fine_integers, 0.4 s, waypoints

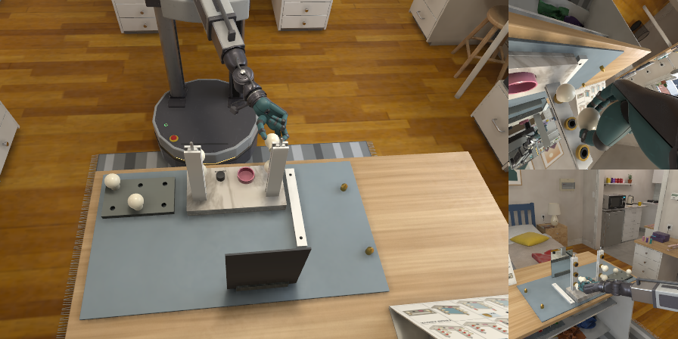R 761 271 160, 99 -2 12, 8 86 -50, 36, tips 15 18 122, 24 68 123, 7 69 123, -8 28 64, -17 31 56. Base. Camera 1414 148 973, -56 6 -83, 4 100 5
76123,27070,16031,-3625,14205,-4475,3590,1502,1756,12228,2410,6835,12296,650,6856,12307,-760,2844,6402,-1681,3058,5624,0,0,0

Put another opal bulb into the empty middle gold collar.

77339,27018,16136,-3686,14174,-4399,2119,1636,4311,11492,2251,5742,12025,584,5509,11829,-779,2855,6250,-1630,3060,5695,0,-7,0
